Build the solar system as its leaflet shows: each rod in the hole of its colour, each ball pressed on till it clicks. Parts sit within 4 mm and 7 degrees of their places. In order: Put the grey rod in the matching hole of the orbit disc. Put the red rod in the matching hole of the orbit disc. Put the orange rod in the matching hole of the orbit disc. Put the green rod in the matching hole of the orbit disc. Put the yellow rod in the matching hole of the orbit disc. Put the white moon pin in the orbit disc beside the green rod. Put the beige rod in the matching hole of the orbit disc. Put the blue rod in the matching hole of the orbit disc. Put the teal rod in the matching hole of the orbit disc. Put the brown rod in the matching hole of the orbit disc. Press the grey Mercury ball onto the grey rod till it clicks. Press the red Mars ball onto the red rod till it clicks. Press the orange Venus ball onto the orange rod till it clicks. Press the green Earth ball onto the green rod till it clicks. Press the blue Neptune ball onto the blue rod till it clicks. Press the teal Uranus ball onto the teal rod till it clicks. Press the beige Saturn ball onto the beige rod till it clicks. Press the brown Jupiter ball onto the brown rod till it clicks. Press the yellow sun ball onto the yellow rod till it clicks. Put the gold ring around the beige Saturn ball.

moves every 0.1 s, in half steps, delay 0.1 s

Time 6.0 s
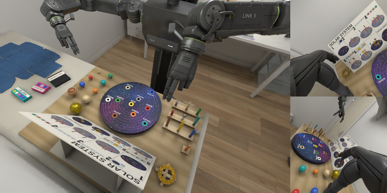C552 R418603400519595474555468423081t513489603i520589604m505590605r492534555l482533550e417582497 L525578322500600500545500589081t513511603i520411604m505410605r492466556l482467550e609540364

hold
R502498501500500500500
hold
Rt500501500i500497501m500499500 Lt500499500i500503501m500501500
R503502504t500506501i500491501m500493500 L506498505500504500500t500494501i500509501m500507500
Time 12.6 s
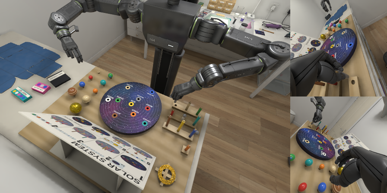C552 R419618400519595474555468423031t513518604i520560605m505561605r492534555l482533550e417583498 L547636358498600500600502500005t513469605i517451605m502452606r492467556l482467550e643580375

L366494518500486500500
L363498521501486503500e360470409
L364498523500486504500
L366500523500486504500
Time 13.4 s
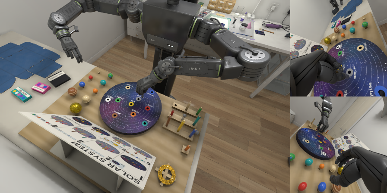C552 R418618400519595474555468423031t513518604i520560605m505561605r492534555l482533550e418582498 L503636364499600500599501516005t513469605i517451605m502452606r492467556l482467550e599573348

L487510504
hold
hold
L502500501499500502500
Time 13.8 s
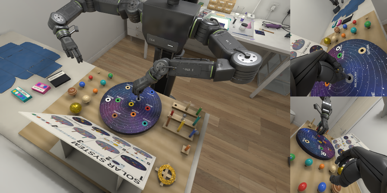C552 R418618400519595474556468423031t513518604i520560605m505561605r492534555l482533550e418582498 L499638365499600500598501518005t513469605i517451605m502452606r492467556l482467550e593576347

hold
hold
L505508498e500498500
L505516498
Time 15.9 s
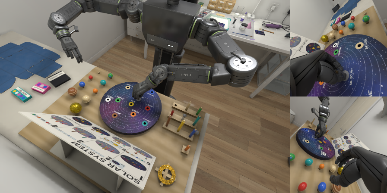C552 R418618400519595474555467423031t513518604i520560605m505561605r492534555l482533550e418582498 L499645364498600500598502518009t514471605i517449606m502450606r492467556l482467550e593580347

L511410497500498500500t499507499i502494500m502494499e519440508
L542426479500494500500e553450514
L579454462500490500500m502499500
L607484447502486501500i501500500m502500500
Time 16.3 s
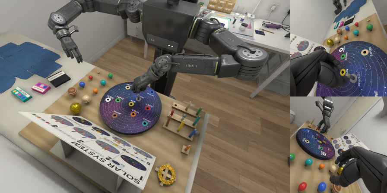C552 R418618400519595474555467423031t513518604i520560605m505561605r492534555l482533550e418582498 L501631363498600499598502519023t513478605i519443606m503443605r492467556l482467550e597571348

L618504442502484501500
L621516441501484498500
L621520441501482498500e610522558
L619522441499482497500e603522563
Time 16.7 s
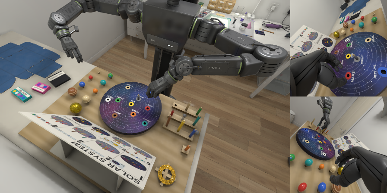C552 R418618400519595474555467423031t513518604i520560605m505561605r492534555l482533550e418582498 L520630353497600500596503528023t513479604i520443606m505443605r492467556l482467550e618573355

L615522445500484500500e594524567
L591530455498488499500
L562536472501492498500
L532530485
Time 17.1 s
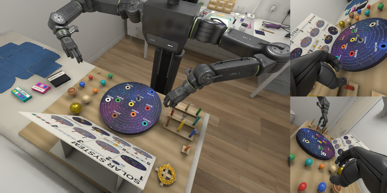C552 R418618400519595474555467423031t513518604i520560605m505561605r492534555l482533550e418583498 L540634344497600499593503537023t513479604i520443606m505443605r492467556l482467550e635577366

hold
L504504500498498499500
hold
hold
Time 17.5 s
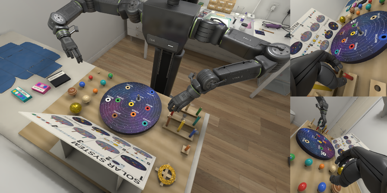C552 R418618400519595474555468423031t513518604i520560605m505561605r492534555l482533550e417583498 L543638342498600500592502538023t513479604i520443606m505443605r492467556l482467550e637578368

hold
L497518501
L496538503
L496548503
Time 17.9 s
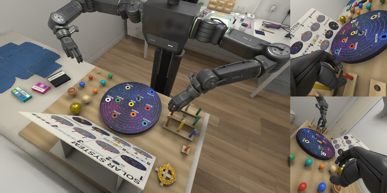C552 R418618400519595474555468423031t513518604i520560605m505561605r492534555l482533550e418583498 L543638342498600499592502539023t513479604i520443606m505443605r492467556l482467550e637579368

L499542502
L502526501
hold
hold
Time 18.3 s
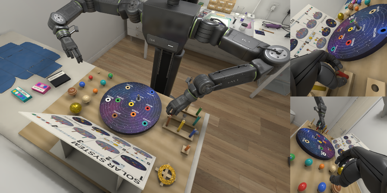C552 R418618400519595474555468423031t513518604i520560605m505561605r492534555l482533550e418583498 L543646342498600499592502539023t513479604i520443606m505443605r492467556l482467550e635580366

hold
Lt501494500i498506500m498506500
Lt501491500m498508500
Li499507500m499508500
Lt500495500i500505500
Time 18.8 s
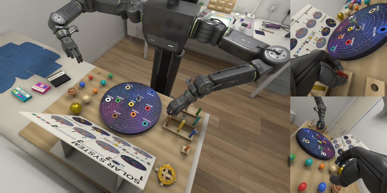C552 R418618400519595474555468423031t513518604i520560605m505561605r492534555l482533550e418583498 L543646342498600499592502539015t513474604i518447606m504447605r492467556l482467550e635581366

Li500504500m500502500
Lt499498500m500502500
Lt499496499m499503499
Lt499495500i499502499m499504499
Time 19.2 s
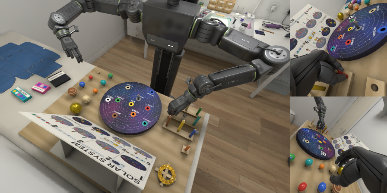C552 R418618400519595474555468423031t513518604i520560605m505561605r492534555l482533550e418583498 L543646342498600499592502539007t513471605i518451606m504451606r492467556l482467550e635581366

Lt499494499i499502498m500504498
Lt499493499
Lt499493497i500502498
hold
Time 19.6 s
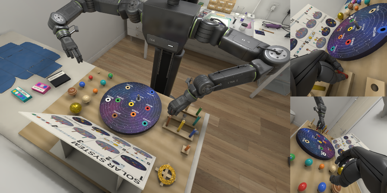C552 R418618400519595474555468423031t513518604i520560605m505561605r492534555l482533550e418583498 L543646342498600499592502539005t513470605i517452605m503452605r492467556l482467550e635581366

hold
L501484503
L501468503
L501454503
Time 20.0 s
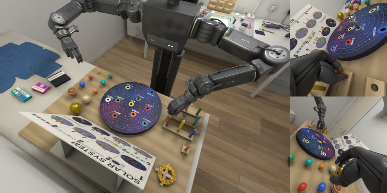C552 R418618400519595474555468423031t513518604i520560605m505561605r492534555l482533550e418583498 L543646342498600499592502539005t513469604i518452604m503452605r492467556l482467550e635580366

L496448503
L471446508500498500500
L440454516500494500500e451472461
L409470522500492500500
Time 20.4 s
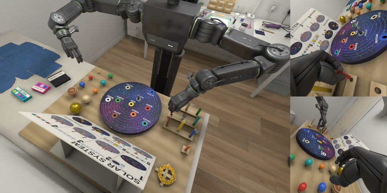C552 R418618400519595474555468423031t513518604i520560605m505561605r492534555l482533550e418583498 L542637342498600499592502539005t513469604i518452604m503452605r492467556l482467550e636578367

L393486528500490500500
L385496530500490500500
L389500530499490502500
L413512524501492503500e404500459
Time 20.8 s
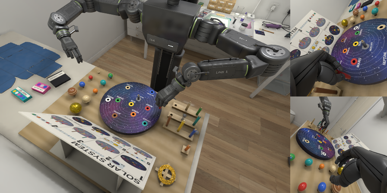C552 R418618400519595474555468423031t513518604i520560605m505561605r492534555l482533550e417583498 L524634346499600499590501544005t513469604i518452604m503452605r492467556l482467550e620574356

L442520517501494503500
L473520508499496502500
L491510504
hold
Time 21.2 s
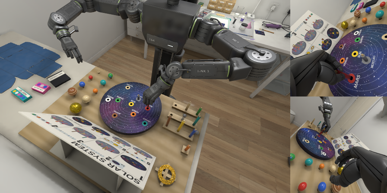C552 R418618400519595474555467423031t513518604i520560605m505561605r492534555l482533550e418582498 L511636349499600500588501548005t513469604i518452604m503452605r492467556l482467550e606575350

hold
hold
L505510498
L506518497
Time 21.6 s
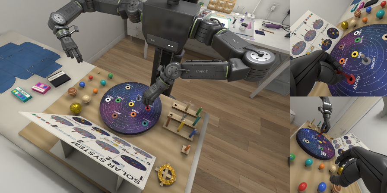C552 R418618400519595474555467423031t513518604i520560605m505561605r492534555l482533550e418582498 L511637350498600499588502548005t513469604i518452604m503452605r492467556l482467550e605575350

L506522497
L503518499
L503518504
L502520505
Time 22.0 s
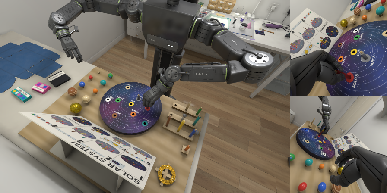C552 R418618400519595474555467423031t513518604i520560605m505561605r492534555l482533550e418582498 L512640349498600499588502548005t513469604i518452604m503452605r492467556l482467550e606577350

L502522505
L502522505
L503514504
hold
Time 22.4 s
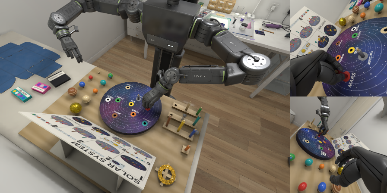C552 R418618400519595474555467423031t513518604i520560605m505561605r492534555l482533550e418582498 L511644350498600499588502548005t513469604i518452604m503452605r492467556l482467550e605579350

hold
Lt499500500i500501501m501500500
Lm500501500
Lt500501500i500500499m499500500
L502496501t500501500i500499499m499499500
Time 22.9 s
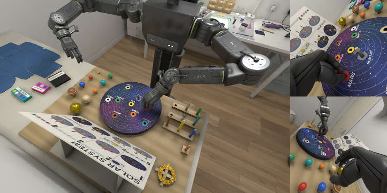C552 R418618400519595474555467423031t513518604i520560605m505561605r492534555l482533550e418582498 L512644350498600499588502548006t512470605i518452605m503451606r492467556l482467550e605580350

L502474501t500502500i500497500m500498500
L502448501t500502500i500497500m500497500
L503420499t500506500i500493501m500494500e511452506
L507408495t500506500i501494501m501494500e518444509
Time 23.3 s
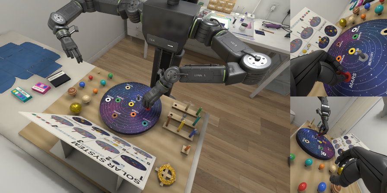C552 R418618400519595474555467423031t513518604i520560605m505561605r492534555l482533550e418582498 L512641350498600499588502548010t512472605i518449604m502449606r492467556l482467550e605578350

L528414467500496500500m502496500
L553432437500490500500i502499500m502498500
L574458410500486500500i501499500
L585478398500486500500m501499500
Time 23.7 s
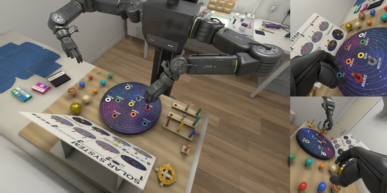C552 R418618400519595474555467423031t513518604i520560605m505561605r492534555l482533550e418582498 L515626345498600499586502550021t512478605i519444605m504444606r492467556l482467550e611570353

L589490395500486500500
L589494395500484500500e550504529
L589494395500484500500
L587494394498484499500
